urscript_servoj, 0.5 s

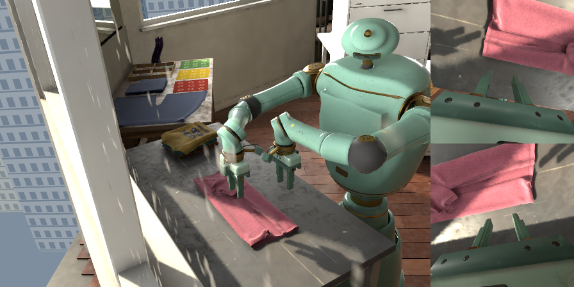R joints 87 9 -73 65 116 -122 -85, 578 -50 956, 0 1 -100, 0 100 1, 44. L joints 100 13 -94 103 123 -104 121, 416 2 954, -1 1 -100, -1 -100 -1, 43. Torso joints 302. Base. Camera 1071 845 1676, -38 -80 -47, -88 47 -8
servoj([1.5250, 0.1571, -1.2690, 1.1294, 2.0202, -2.1332, -1.4852]) # right
rq_move(153) # right
servoj([1.7386, 0.2338, -1.6471, 1.7917, 2.1520, -1.8234, 2.1199]) # left
rq_move(155) # left
set_torso([0.302])
set_base([0.000, 0.000, 0.0000])

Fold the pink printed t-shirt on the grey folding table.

servoj([1.5237, 0.1625, -1.2675, 1.1344, 2.0205, -2.1324, -1.4864]) # right
servoj([1.7394, 0.2277, -1.6481, 1.7867, 2.1536, -1.8246, 2.1215]) # left
set_base([0.000, 0.076, -0.0018])
